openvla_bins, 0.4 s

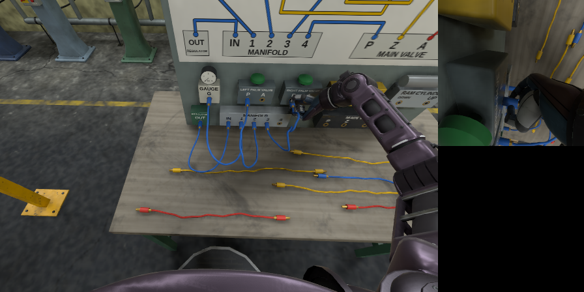R 239 -144 652, -78 -34 53, 17 70 69, 3, tips 10 28 90, 15 48 94, 5 38 52, -9 37 47, -19 36 43. Base. Head 2 56. Camera 1446, 0 -56 -83

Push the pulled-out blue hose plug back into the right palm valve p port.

128 137 123 138 127 127 0 128 128 128 128 128 128 128 128 128 128 128 128 128 128 128 128 128 128 128 128
